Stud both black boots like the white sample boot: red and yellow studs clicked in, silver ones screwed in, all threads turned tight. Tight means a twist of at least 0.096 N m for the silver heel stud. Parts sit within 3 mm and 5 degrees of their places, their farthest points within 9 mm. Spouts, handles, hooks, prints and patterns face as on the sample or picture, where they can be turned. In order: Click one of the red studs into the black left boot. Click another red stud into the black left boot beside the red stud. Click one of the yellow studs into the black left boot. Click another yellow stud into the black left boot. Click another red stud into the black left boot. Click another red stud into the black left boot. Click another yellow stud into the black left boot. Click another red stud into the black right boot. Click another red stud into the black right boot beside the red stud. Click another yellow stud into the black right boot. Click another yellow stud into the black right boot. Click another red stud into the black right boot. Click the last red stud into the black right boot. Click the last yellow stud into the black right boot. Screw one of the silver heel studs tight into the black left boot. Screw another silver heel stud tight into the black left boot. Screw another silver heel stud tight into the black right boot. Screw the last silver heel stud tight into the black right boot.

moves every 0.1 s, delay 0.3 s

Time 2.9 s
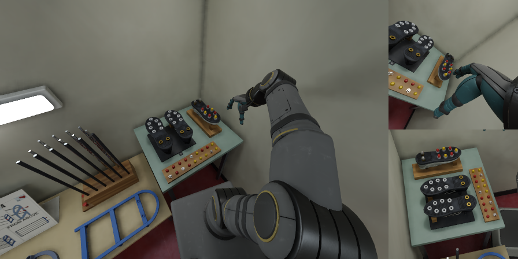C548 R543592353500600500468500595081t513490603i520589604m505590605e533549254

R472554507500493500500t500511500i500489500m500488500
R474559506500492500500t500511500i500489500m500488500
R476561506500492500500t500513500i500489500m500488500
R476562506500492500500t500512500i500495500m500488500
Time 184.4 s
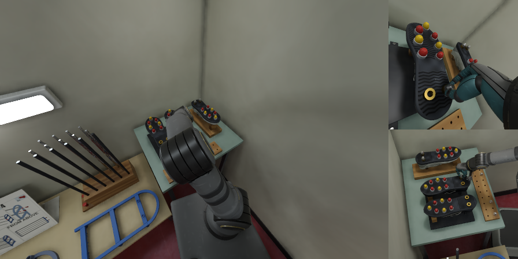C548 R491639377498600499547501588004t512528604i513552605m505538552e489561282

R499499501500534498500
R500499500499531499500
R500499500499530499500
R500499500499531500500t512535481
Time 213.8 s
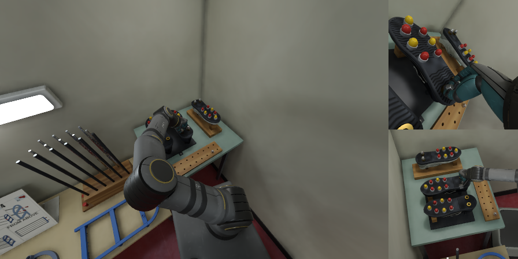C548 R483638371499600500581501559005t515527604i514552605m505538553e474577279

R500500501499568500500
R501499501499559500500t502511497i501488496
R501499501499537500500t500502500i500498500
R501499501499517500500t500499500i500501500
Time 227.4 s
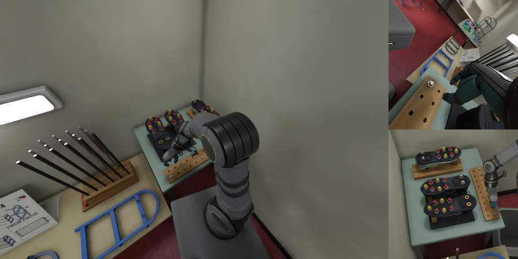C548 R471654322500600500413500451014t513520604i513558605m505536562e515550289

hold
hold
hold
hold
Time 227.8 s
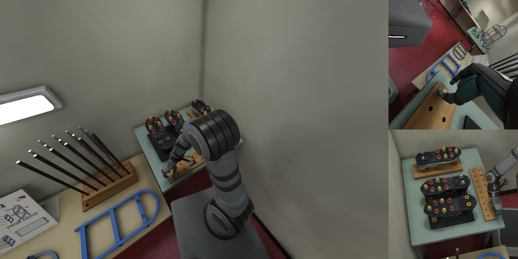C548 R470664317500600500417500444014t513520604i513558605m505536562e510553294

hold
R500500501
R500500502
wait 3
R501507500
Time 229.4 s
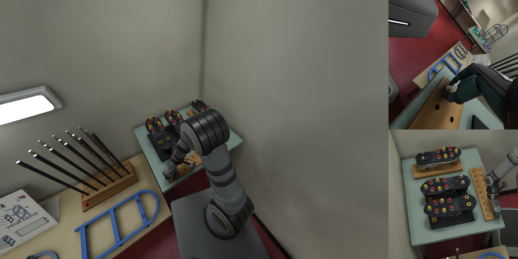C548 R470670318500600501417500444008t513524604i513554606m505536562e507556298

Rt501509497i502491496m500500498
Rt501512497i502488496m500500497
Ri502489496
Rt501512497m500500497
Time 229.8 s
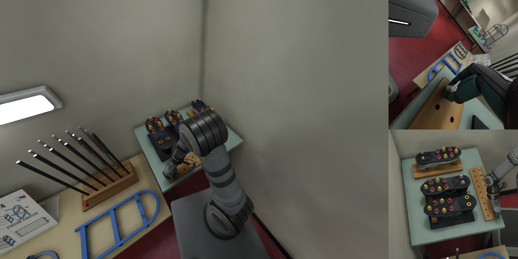C548 R470670318500600501417500444007t513525604i513552605m505537562e506556298

Rm500500497
R501498500
R501490500m500500497
R500479501
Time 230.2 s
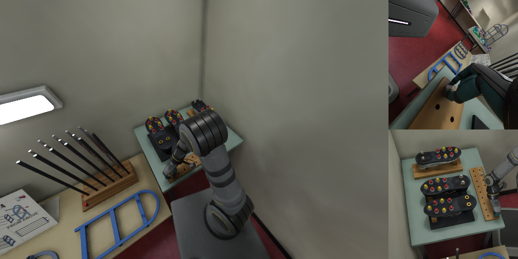C548 R470670318500600501417500444005t513526604i514551605m506536559e506556298

R499464506
R498453513m500500498
R497447525
R496447534
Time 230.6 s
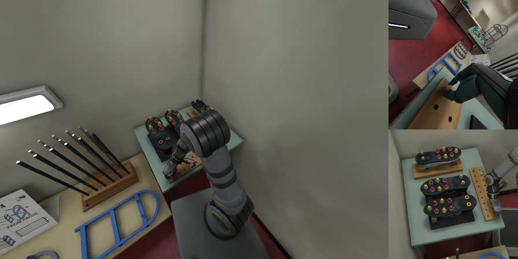C548 R470666318500600500417500444005t513526604i514551605m506537555e509554294

R495448541m500501499
R495450544
R494453547
R493459550
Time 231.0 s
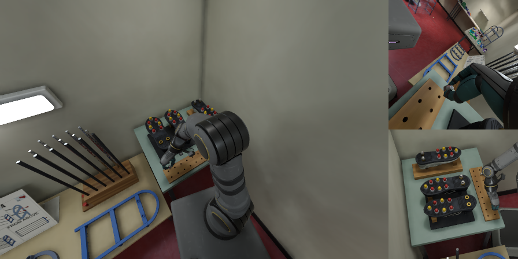C548 R468648326500600501417500444005t513526604i514551605m506537554e514551290

R492471555
R492485556
R494502546
R496514532
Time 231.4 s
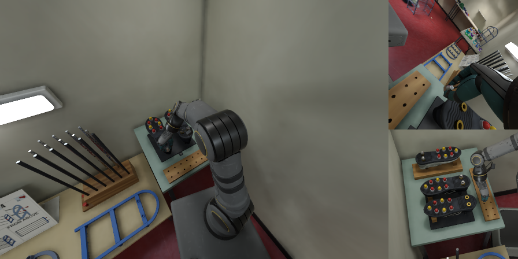C548 R466632343500600500417500444006t513526604i514551605m506537553e511553295

R498515516
hold
hold
hold
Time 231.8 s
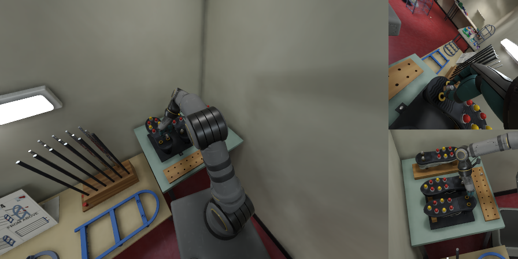C548 R464633357500600500417500444006t513526604i514551605m506537553e507560305

hold
hold
hold
hold
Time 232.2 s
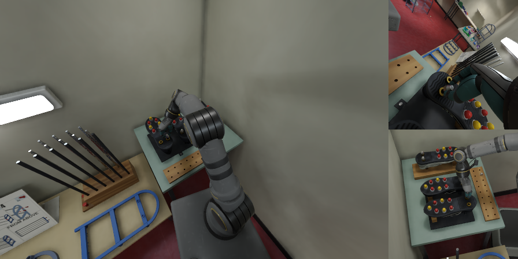C548 R464634358500600500417500444006t513526604i514551605m506537553e507560305

hold
R500503500
R500507501
R500509501e494504502
R500509501
R500506500t502512496m500500499
Rt501511496i501489496
hold
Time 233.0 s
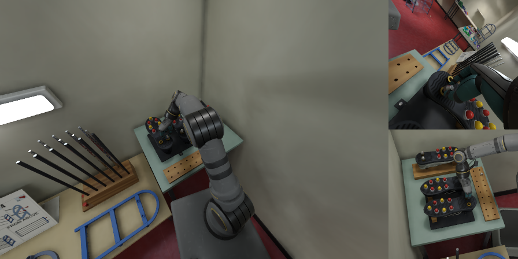C548 R463636358500600500417500444006t513526604i514551605m506537553e505561306

hold
Rt501512497
R500500501500503500500
R500500500500521500500
R500500500500541500500
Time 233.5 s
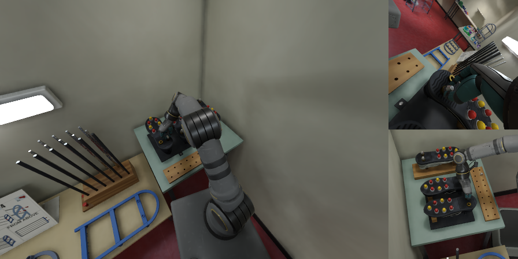C548 R463637358500600500417500444006t512525604i513550605m506537552e505562306

R500500500500557500500
R500500500500562500500
R501500500500563500500
R501500500500562500500
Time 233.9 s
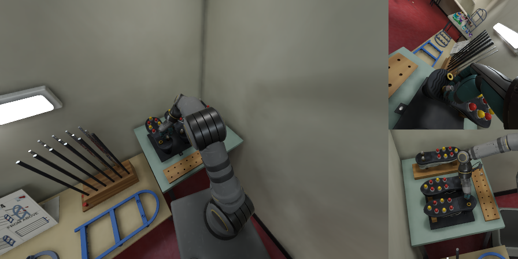C548 R463637358501600500402501479006t512525604i513550604m506537552e508556299

R501501500500555500500
R501501500500548500500
R501501500500543500500t505511497e496496479
R500501499500541500500
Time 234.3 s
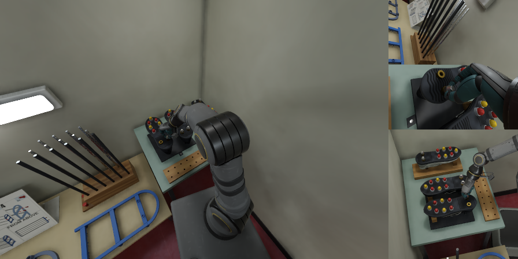C548 R464638358501600499414501550006t510526604i513551605m506537552e515550287

R499501499501539500500
R499501499501539500500
R500501500500545499500
R500500500500553499500
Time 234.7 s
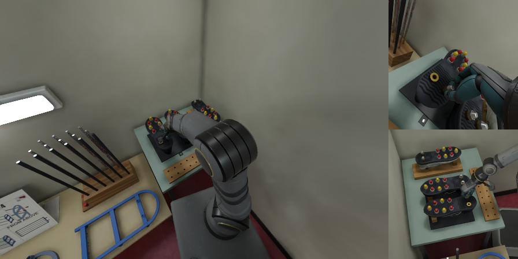C548 R464638358500600499449501586005t512527604i513552605m506537552e512549280

R500499500501560499500
R499499500501562499500
R499500500501563499500e439563487
R499500500500563499500
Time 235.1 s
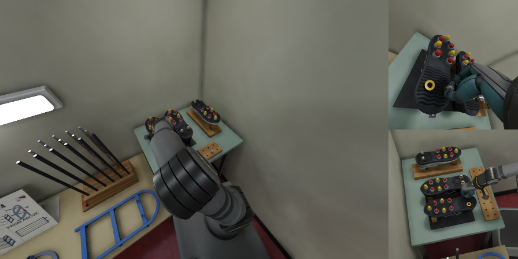C548 R464638358500600498496502600005t512527604i513552605m506537552e498554270

R499500499500563499500
R499500499500564499500
R499501500500564499500
R499501500499563500500t501509497
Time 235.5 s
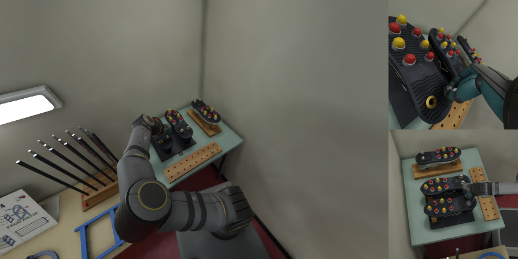C548 R464637359499600500572501569005t513527604i513552605m506537552e473577266

R499500500499563500500
R500500499499562500500t501508498i502488497
R500500499499548500500t501503499i501495499
R500500499499527500500t500499500i500499500e508502528
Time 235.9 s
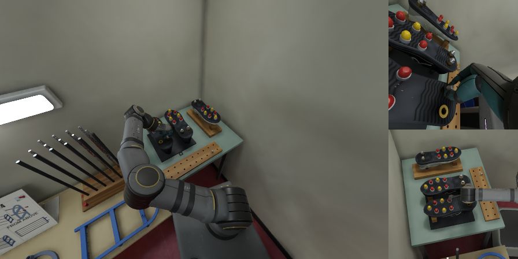C548 R464637358499600501600501500005t513528604i513553605m506537552e469588283

Rt500499500i500501500
R500500500499502500500t500498500i500502500
Rt500498500i500502499e503496503
R501499501t500497500
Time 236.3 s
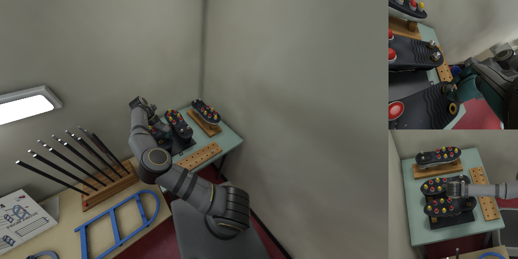C548 R463638358500600501591501459007t513526604i513554606m506537552e471590295

R501499500500484500500t500498500
R501499500500462500500i500501500
R500499500500443500500t500499500m500499503
R501498500500434500500t500499500m500499505e499473439
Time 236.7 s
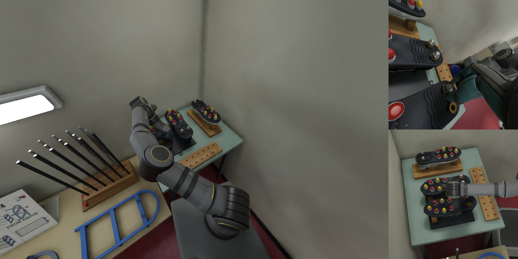C548 R464638358500600500592500462011t513524604i513556605m506537552e472589295

R501499500500432500500
R501499500500431499500m500500503
R501500500501432499500m500500502
R501500500501432500500t500499500m500500502
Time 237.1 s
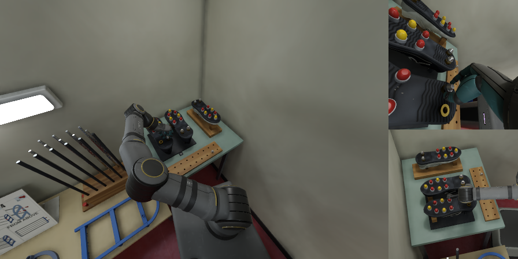C548 R463638358499600500597501522011t512523604i513558605m506536556e471583282

R501500500500432500500
R501500500500432500500m500500502
R501500501500438500500
R501501501500447500500m500500502
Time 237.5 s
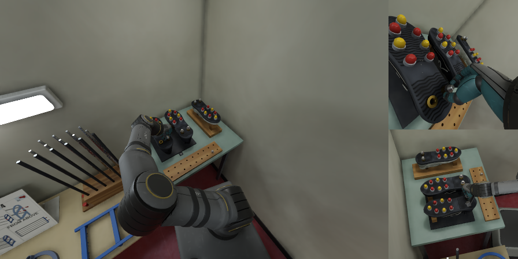C548 R464637358500600499541501591012t512522604i513557605m506536559e484565265

R500500501500454501500
R500499501500458501500m500500502
R501497501501461501500
R501497501501463500500
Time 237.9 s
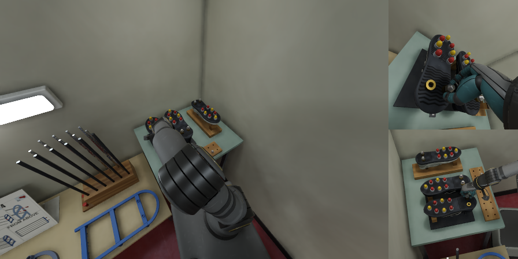C548 R463638358501600498474502597012t512522604i513557605m506536561e504551275

R501498501500464500500
R500499501500458500500
R500499501500449501500e504506526
R499499501500441501500
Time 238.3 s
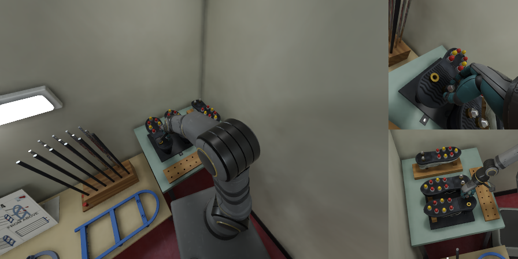C548 R464638358501600499435501576012t512522604i513557605m506536562e516549283

R500499502500436501500
R500500501499433501500
R501501501499432501500
R502501501499432500500
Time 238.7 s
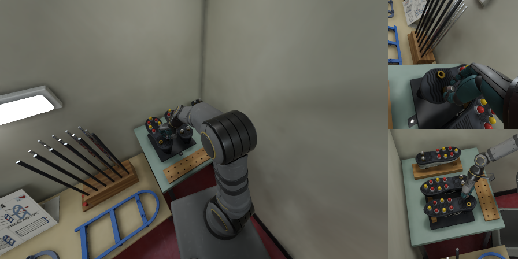C548 R463637358501600500402501520012t512522604i513557605m506536562e516551293

R502501501500432500500
R502501500500432499500
R501501500500432500500
R501501500500433499500
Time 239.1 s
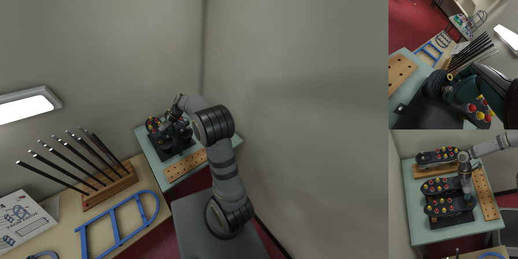C548 R463637358500600501413500451013t513521604i513557605m506536562e512558305

R501501500500433499500e471537517
R501500500500445499500t500504500i500497500
R500500500499466500500
R500499500500486500500i500496500
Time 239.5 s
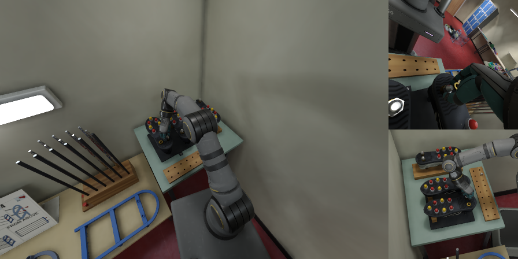C548 R463638358500600501486501401013t513521604i513557605m506536562e502574318

R501500500t500503500i500496500
Rt500503500i500496500
Rt500498500i500496500
Rt500503499i500497499
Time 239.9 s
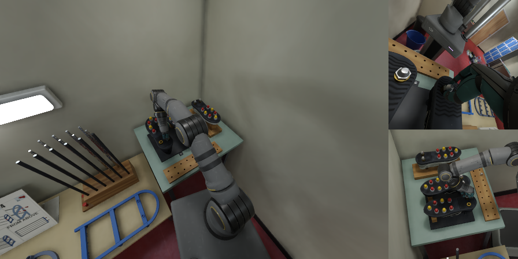C548 R463638358500600501516501401008t513525604i513554605m506536562e498578319

Rt501508498i501493498m500500498
R501500501500512500500t501514496i502488496m500500497
R501500500500534500500t502517494i503484493
R501499500500554500500t502517494m500500497
R501499500500565501500t502518494i503483493m500500497
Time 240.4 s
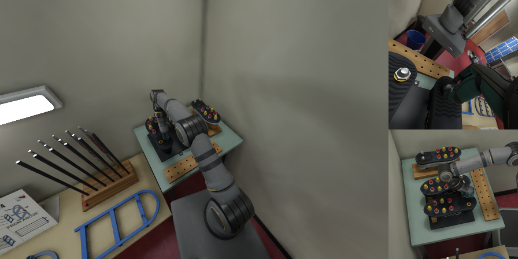C548 R463638358500600501516501401006t513526604i513552605m506536561e498578319

R501499500500568501500t503518494i503484494e523462476
R501499500500568501500m500500497
R500499500499568501500
R501499500499568501500
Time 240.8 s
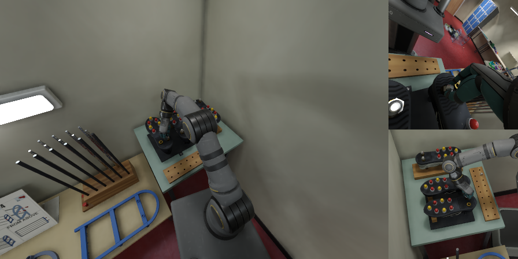C548 R463638358500600501447501415005t511526604i514551604m506536557e507568314

R501499499500568500500t506519494m500501498
R501499499500568500500
R501499499500566500500
R500499498500562500500t508519494m500501499
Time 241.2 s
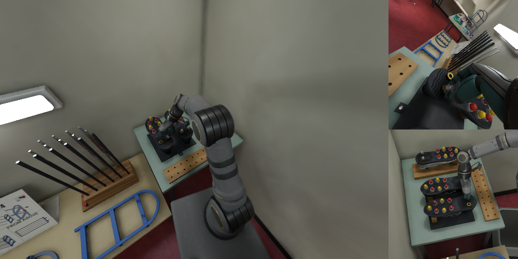C548 R463638358501600500402501480005t510526604i516550605m506537555e513556301

R500500498500557500500
R500500498501549500500
R499500498501541500500
R498500498501535500500t508517494
